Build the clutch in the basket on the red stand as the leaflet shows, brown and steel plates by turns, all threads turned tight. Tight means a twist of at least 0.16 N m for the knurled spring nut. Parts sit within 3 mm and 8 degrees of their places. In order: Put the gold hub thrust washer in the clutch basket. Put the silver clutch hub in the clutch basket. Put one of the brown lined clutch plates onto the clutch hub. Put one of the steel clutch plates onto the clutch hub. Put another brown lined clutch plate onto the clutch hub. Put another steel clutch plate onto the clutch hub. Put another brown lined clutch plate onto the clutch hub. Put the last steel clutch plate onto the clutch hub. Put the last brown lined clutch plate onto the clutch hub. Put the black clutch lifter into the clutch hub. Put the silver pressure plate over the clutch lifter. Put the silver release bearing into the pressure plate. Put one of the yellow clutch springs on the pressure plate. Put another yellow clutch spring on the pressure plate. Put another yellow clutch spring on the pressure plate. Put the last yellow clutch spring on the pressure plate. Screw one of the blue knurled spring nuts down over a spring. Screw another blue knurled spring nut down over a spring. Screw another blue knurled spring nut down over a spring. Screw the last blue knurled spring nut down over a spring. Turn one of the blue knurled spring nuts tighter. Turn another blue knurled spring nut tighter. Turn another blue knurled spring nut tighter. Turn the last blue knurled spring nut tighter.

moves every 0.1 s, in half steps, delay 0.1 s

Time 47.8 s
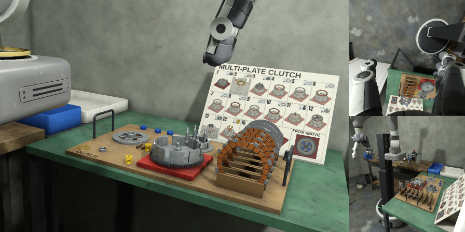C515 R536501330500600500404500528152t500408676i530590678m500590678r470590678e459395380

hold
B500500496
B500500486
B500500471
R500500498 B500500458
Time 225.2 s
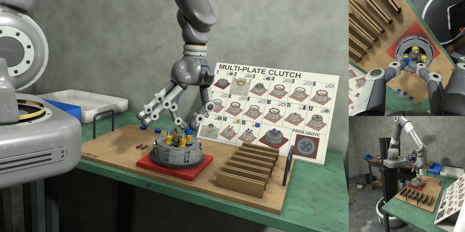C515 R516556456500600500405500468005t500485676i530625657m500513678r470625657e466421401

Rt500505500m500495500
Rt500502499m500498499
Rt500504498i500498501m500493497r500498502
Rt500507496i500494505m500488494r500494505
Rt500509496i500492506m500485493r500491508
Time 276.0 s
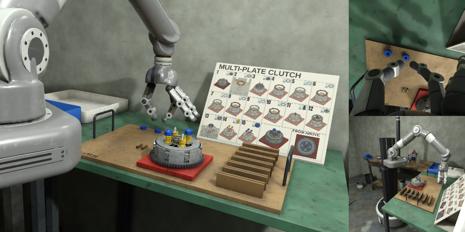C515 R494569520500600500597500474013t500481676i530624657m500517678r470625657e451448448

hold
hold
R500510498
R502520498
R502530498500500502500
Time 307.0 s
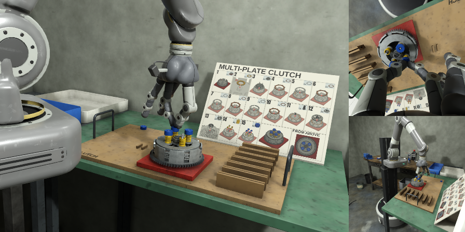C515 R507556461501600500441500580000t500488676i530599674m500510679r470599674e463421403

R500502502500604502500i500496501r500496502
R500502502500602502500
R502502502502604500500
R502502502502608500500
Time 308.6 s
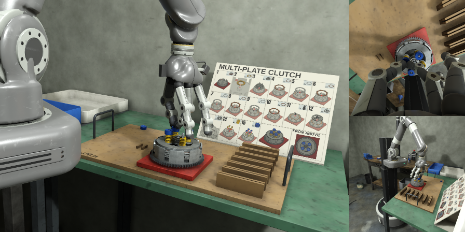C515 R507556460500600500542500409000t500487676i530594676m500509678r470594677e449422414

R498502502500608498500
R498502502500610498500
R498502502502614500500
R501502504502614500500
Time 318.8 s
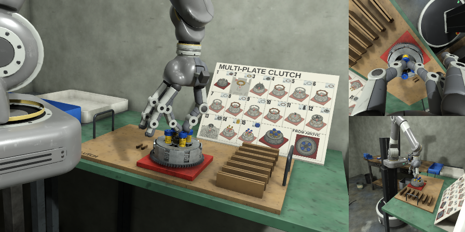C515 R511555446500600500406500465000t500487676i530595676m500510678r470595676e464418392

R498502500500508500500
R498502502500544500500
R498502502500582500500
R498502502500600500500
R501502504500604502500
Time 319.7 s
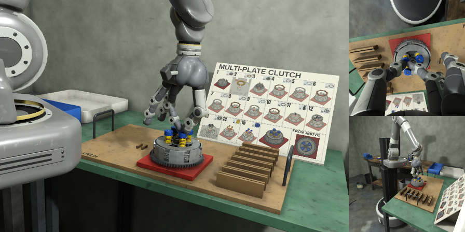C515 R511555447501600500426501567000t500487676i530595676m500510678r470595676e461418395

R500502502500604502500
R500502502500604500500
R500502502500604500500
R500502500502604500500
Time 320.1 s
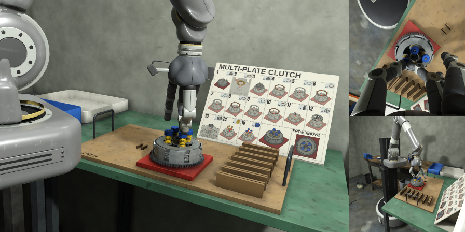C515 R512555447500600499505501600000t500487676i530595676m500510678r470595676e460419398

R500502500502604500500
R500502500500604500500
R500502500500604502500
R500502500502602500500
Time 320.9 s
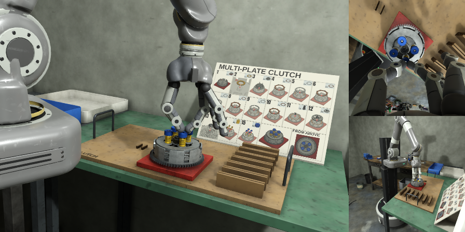C515 R513555446500600500600500505000t500487676i530595676m500510678r470595676e457419401

R498502500500604500500
R498502500500604500500
R498502500500604500500
R498502500500604498500
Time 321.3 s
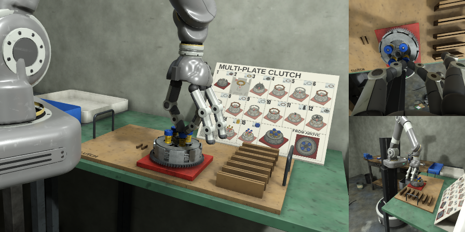C515 R512555446500600500575500433000t500487676i530595676m500510678r470595676e455419403

R498502500500602498500
R498502500502602500500
R498502502502606500500
R498502502500608500500
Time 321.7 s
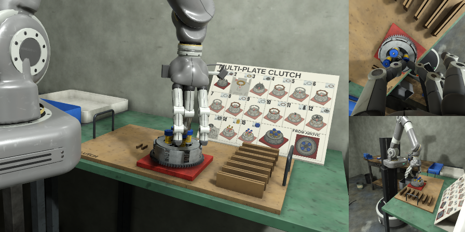C515 R512555446500600500496500400000t500487676i530595676m500510678r470595676e451419406

R498502502500608500500
R498502502500608500500e478506528
R498502502500586500500
R500502502500544500500
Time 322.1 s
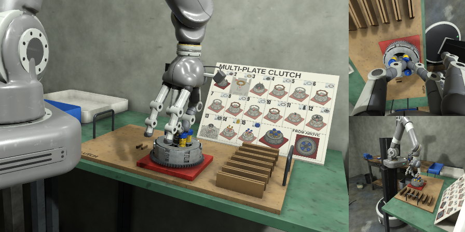C515 R511555446500600500426500433000t500487676i530595676m500510678r470595676e447420410

hold
hold
hold
R500500500t500508496i500502499m500486493r500502499
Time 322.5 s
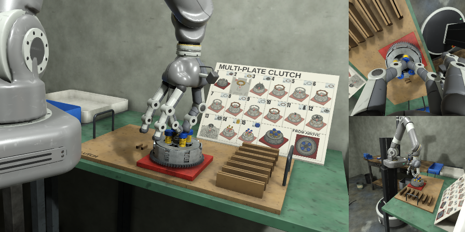C515 R511555446500600500419500442000t500487676i530595676m500510678r470595676e447420411

R500498500498492500500t500504498i500513493m500492496r500513493
R502498500498454500500t500499500i500524485m500500499r500517491
R504498497500414500500t500497500i500522486m500504500r500522486
R504498497502398500500i500516489m500504500r500518487
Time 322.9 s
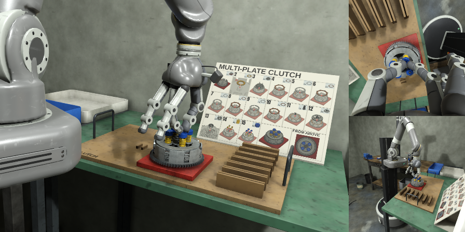C515 R511555446500600499435499424000t500487676i530610668m500510678r470608669e447420410

R504498499500398500500i500510492r500514489
R502500500500398500500i500506495
R502500500500398500500
R502500500500398500500
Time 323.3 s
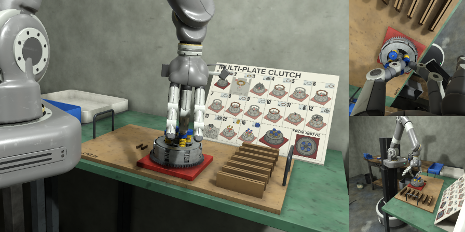C515 R512555446500600500508500400006t500484676i530623658m500514678r470624657e451419406

R502500502500398500500i500501499
R502500502500400500500
R502500502500398500500
R502500502500398500500
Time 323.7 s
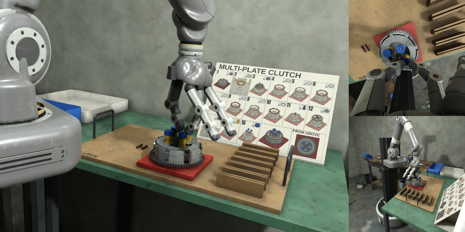C515 R512555446500600500582500443006t500484676i530625657m500514678r470625657e454419403

R500500502500398500500
R500500502500400500500
R500500502500400500500
R501500504498398500500
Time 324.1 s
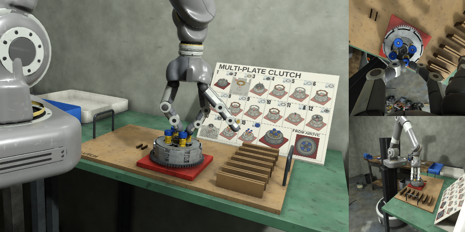C515 R513555447501600500600499507006t500484676i530625657m500514678r470625657e456418401

R499500504498398500500
R496500503500398502500
R498500500500398502500
R498500500500400500500
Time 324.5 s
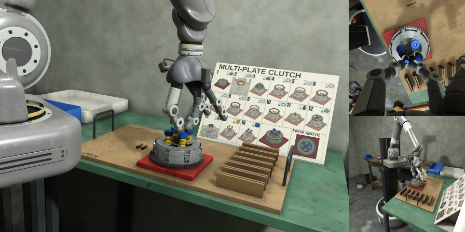C515 R512555447500600500558500582006t500484676i530625657m500514678r470625657e459418399

R496500503500400500500
R496500501500398500500
R498500498500398500500
R498500498500398500500
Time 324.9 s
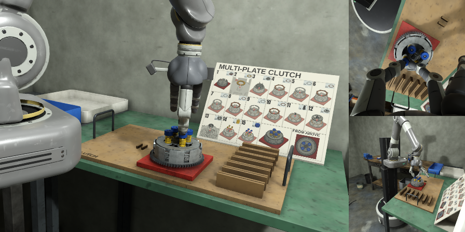C515 R512555448500600500484500599006t500484676i530625657m500514678r470625657e460418397

R498500498500398500500
R498500498500400500500
R498500498500400500500
R498500498500398500500
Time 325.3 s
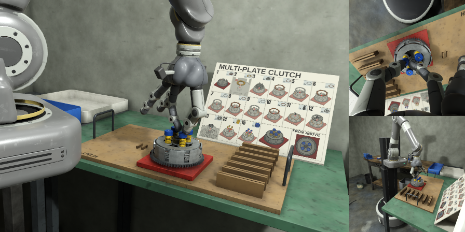C515 R511555447500600500425500566006t500484676i530625657m500514678r470625657e462418395

R500500498500398500500
R500500498500398500500
R499502496500398500500
R501502496500416500500
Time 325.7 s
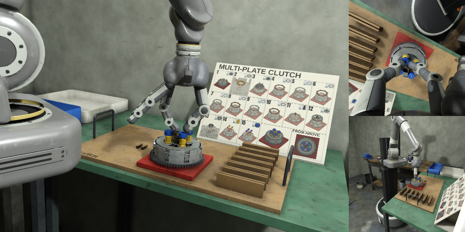C515 R511555447500600500401500484006t500484676i530625657m500514678r470625657e464418392

R502502498500456500500
R500502502500488500500
hold
hold
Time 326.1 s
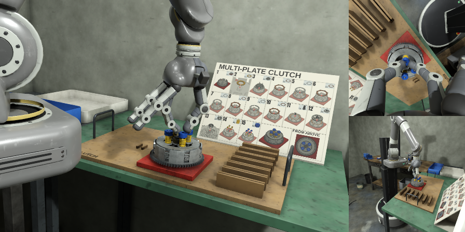C515 R511555446500600500406500465006t500485675i530625657m500514678r470625657e464418392

Rt500504501m500495500
hold
Rt500504500m500495500
R498502498t500501499m500498499
Rt500505498i500498502m500493497r500498502
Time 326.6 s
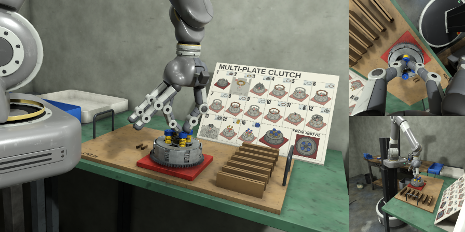C515 R511555446501600500406501465000t500487676i530625657m500510678r470625657e464418392

Rt500509496i500493506m500487494r500493506
R500502500500516502500t500511496m500484493
R498502502500556502500i500492506r500493506
R498502502498588500500i500492506r500492506
R498502502498602500500i500492506r500492506
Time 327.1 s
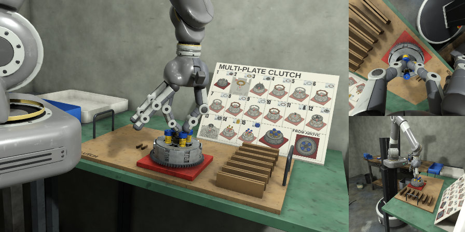C515 R511555447500600500400500492000t500487676i530617663m500510678r470618663e464418393

R500502502500604500500i500492505r500492506
R500502502500604500500i500492505r500492505
R500502502500604502500i500492505r500493504
R500502502500602502500i500492505r500497502
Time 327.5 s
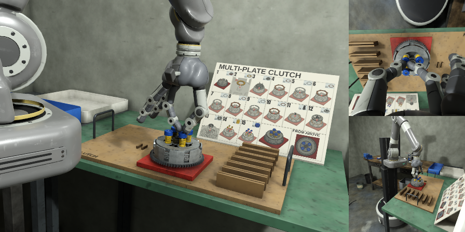C515 R511555447501600500418501557000t500487676i530608669m500510678r470610669e462418395

R500502502500602500500i500492505r500495503
R500502502500604500500i500493504r500495503
R500502500502604500500r500497501
R500502500502602500500r500499500
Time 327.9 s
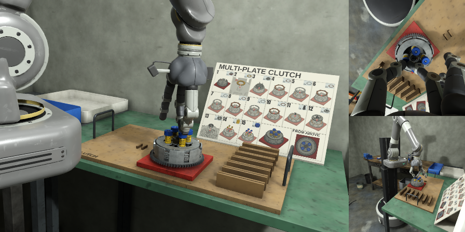C515 R512555448500600499482501598000t500487676i530599675m500510678r470603673e461418397

R500502500500602500500r500498501
R500502500500604502500i500499500r500496502
R500502500502602500500
R500502500502602500500e486502514
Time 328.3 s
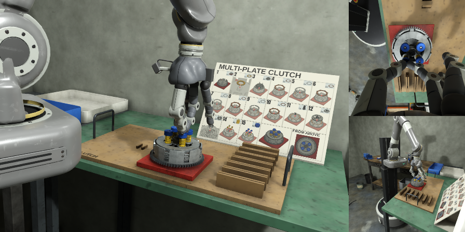C515 R513555447500600499557500582000t500487676i530597676m500510678r470600674e459419399

R500502500500602500500i500498500r500498501
R500502500500602500500
R498502500500604500500
R498502500502604500500
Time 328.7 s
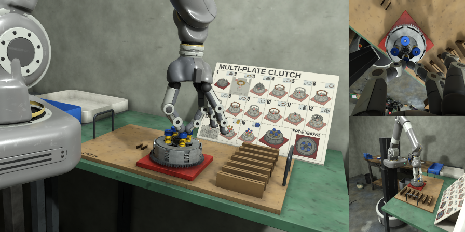C515 R513555446500600499598500519000t500487676i530595676m500510678r470597676e457419402

R498502500502602500500
R498502500500602500500
R498502500500604500500
R498502500500604500500
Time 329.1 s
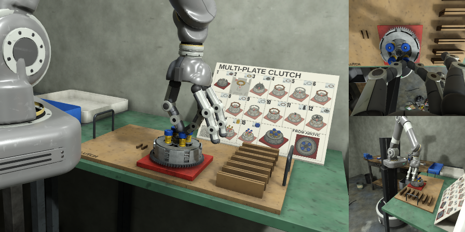C515 R512555446500600500583500444000t500488676i530594676m500510679r470597676e455419403

R498502500500602500500
R498502502500602500500
R498502502500604498500
R498502502500606498500
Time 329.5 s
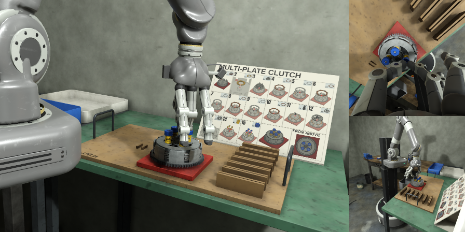C515 R512555446500600500520500402000t500488676i530594676m500510679r470597676e452419406

R498502502500606500500
R498502502500606500500
R498502502500606500500
R500502500502576500500
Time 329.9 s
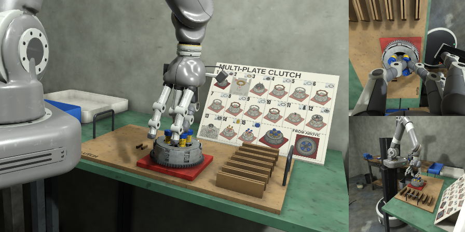C515 R511556446500600500443500418000t500488676i530594676m500510679r470597676e448420409

R500502500500532500500
hold
hold
R500500500r500499500
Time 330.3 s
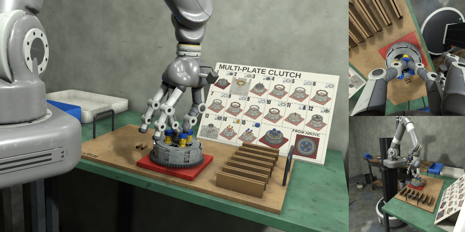C515 R511556446500600500418500442000t500488676i530594676m500510679r470597676e447420411

R502498500500492500500t500508496i500505498m500487494r500503498
R502498498500454500500t500503498i500514493m500494497r500515491
R502498498500414500500t500498499i500522487m500502499r500523485
R504498497500396500500t500497500i500518489m500504500r500523485
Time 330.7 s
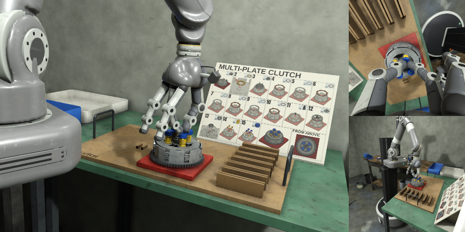C515 R511556446500600500435500424000t500487676i530602672m500510678r470604671e448420409

R504498499500392500500t500496500i500515490m500504500r500516488
R504500499500394500500t500497500i500510493
R502500500500398500500t500499500i500508494m500501500
R502500500500398500500
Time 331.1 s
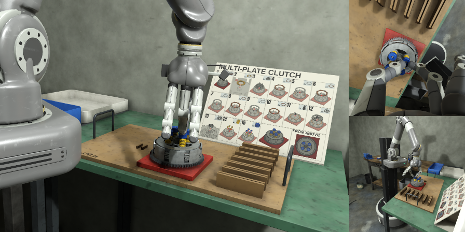C515 R512555446500600500500500400006t500484676i530621661m500514678r470623658e451419406

R502500500500398500500
R502500502500400502500
R502500502500398502500
R502500502500398500500
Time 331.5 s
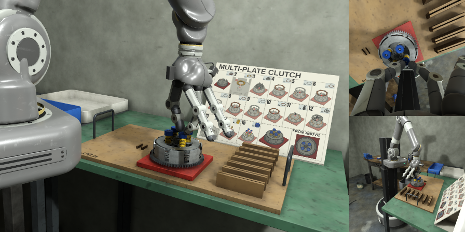C515 R512555446500600500570500429006t500484676i530624658m500514678r470624657e454419404

R500500502500398500500
R500500502500400500500
R501500504500400500500
R499500504500398500500
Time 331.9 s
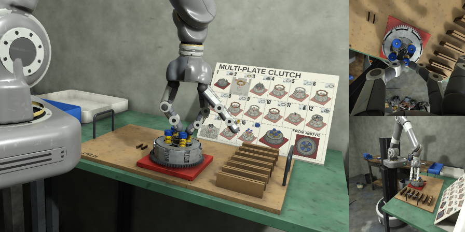C515 R513555447500600500600500499006t500484676i530624658m500514678r470624657e456419402

R498500502500398500500
R498500502500398500500
R498500502500398500500
R498500500500400500500
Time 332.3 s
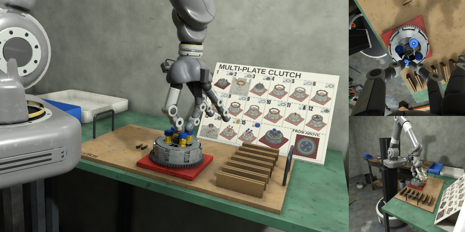C515 R512555447500600500571500570006t500484676i530624658m500514678r470624657e458419400

R496500501500400500500
R496500501500398500500
R498500500498398500500
R498500498498398500500
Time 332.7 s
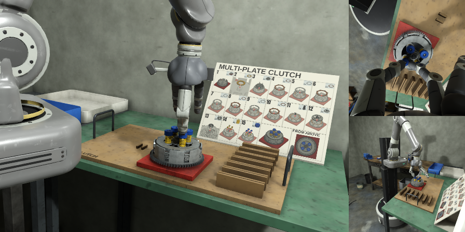C515 R512555448500600500501500600006t500484676i530624658m500514678r470624657e460418397

R498500498500398500500
R498500498500400502500
R498500498500400500500
R498500498500398500500
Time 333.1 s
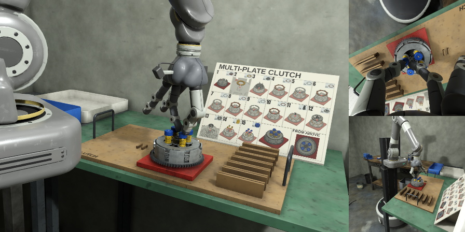C515 R511555447500600500424500565006t500484676i530624658m500514678r470624657e462418395

R497500496500398500500
R499500496500398500500
R502502498500398500500
R502504498500418500500
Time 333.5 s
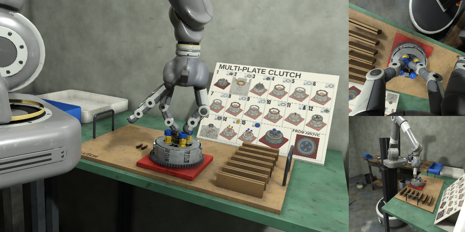C515 R511555447500600500400500502006t500484676i530624658m500514678r470624657e463418393

R500502498500460500500
hold
hold
hold
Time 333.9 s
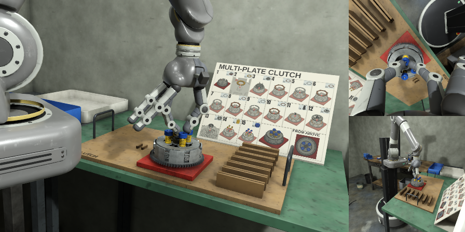C515 R511556446500600500406500465006t500485675i530624658m500514678r470624657e464418392

Rt500504501m500495500
Rt500504500
Rt500505500m500495500
Rt500501499m500499499
R500502500500518502500t500504498i500499500m500494497r500498502
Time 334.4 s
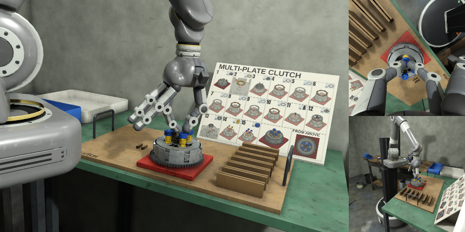C515 R511555446501600500406501465000t500487676i530624658m500510678r470624657e464418392

R498504502500560502500t500507497i500496503m500489495r500493506
R500502502500592500500t500510496i500492506m500485493
R500502502500602500500i500492506r500492506
R500502502500604500500i500495504r500492506
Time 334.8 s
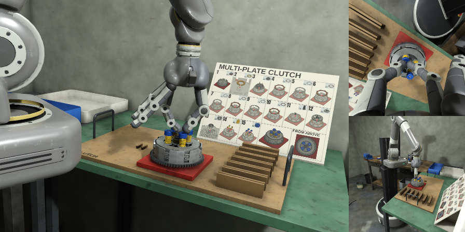C515 R511556447500600500400500504000t500487676i530616664m500510678r470620661e464418393

R500502502500602500500i500498502r500492506
R500502502500602502500r500492505
R500502502500602502500i500499500r500492505e491502518
R500502502500602500500i500499501r500492505
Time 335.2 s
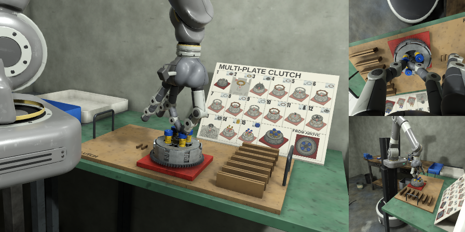C515 R512556447500600500439500580000t500487676i530609669m500509678r470609669e461418396

R500502502500604500500i500497502r500492505
R500502500500602500500i500495503r500492505
R500502500500602502500i500497502r500494503
R500502500500604502500
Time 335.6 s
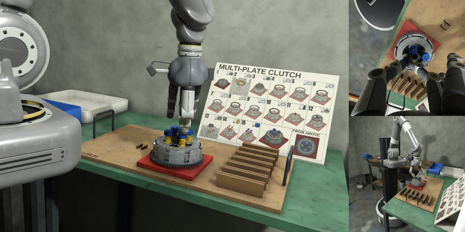C515 R512556447501600500503500600000t500487676i530607671m500509678r470601674e460419398

R500502500500604500500i500499501
R500502500500602500500i500499500r500497501
R500502500502602500500i500501499
R498502500502602500500i500503498
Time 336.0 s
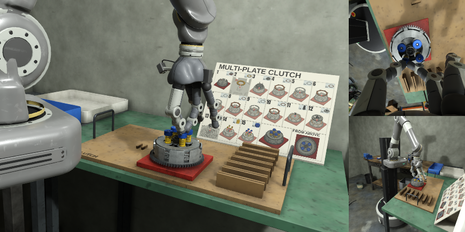C515 R513556447500600500579500561000t500487676i530604673m500509678r470596676e458419401

R498504500500602500500
R498504500500602500500
R498502500500602500500
R498502500500602500500
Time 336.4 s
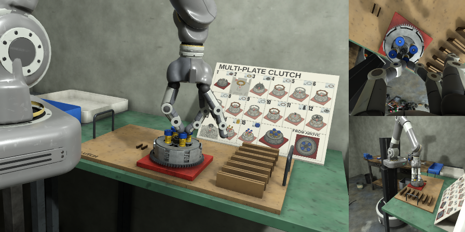C515 R513556446500600500600500497000t500487676i530606672m500510678r470595676e456419402

R498502500500602500500
R498502500502602500500
R498502502502604498500
R498502502500602500500
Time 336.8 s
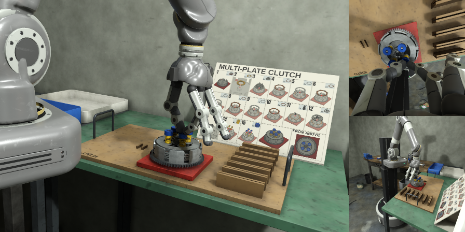C515 R512556446500600500562500421000t500487676i530606671m500510678r470595676e453419405

R498502502500602500500
R498502502500604500500
R498502502500606500500
R498502502500606500500
